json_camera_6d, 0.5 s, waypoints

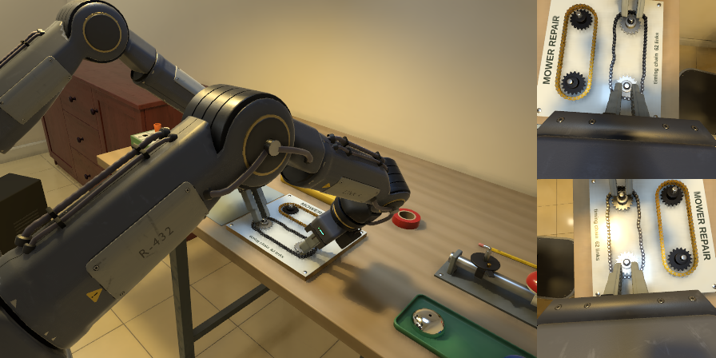R 83 129 789, -44 53 73, 70 -31 64, 14. L -17 78 876, 37 93 3, -71 30 -64, 14. Camera 510, 4 -89 -46
{"right": {"position": [0.083, 0.129, 0.789], "rotation": [-0.565, -0.789, 0.240, 0.701, -0.305, 0.645], "gripper": 0.014}, "left": {"position": [-0.017, 0.078, 0.876], "rotation": [0.599, -0.218, -0.770, -0.709, 0.302, -0.637], "gripper": 0.014}}

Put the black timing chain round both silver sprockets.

{"right": {"position": [0.087, 0.129, 0.785], "rotation": [-0.512, -0.844, 0.159, 0.701, -0.303, 0.646], "gripper": 0.014}, "left": {"position": [-0.021, 0.075, 0.879], "rotation": [0.557, -0.319, -0.767, -0.706, 0.304, -0.639], "gripper": 0.014}}
